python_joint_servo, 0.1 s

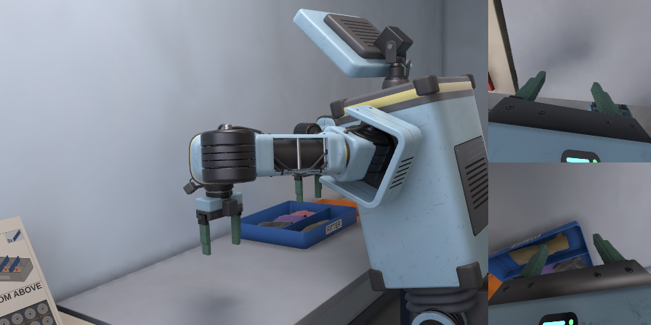R joints 97 45 -84 115 -93 93 -103, 412 -187 174, 0 1 -100, 14 99 1, 86. L joints 127 76 -119 129 -90 82 45, 341 349 168, 1 0 -100, -10 -99 0, 88. Torso joints 496. Base. Camera -451 1272 534, 60 -78 -14, -79 -60 -5
right.servo_j([1.695, 0.790, -1.470, 2.010, -1.616, 1.615, -1.790])
right.gripper.move(0.086)
left.servo_j([2.209, 1.325, -2.076, 2.249, -1.564, 1.425, 0.794])
left.gripper.move(0.088)
torso.move(0.496)
base.move(0.000, 0.000, 0.000)

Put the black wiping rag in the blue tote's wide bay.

right.servo_j([1.696, 0.764, -1.467, 2.109, -1.603, 1.626, -1.683])
right.gripper.move(0.092)
left.servo_j([2.221, 1.349, -2.067, 2.286, -1.559, 1.445, 0.808])
left.gripper.move(0.094)
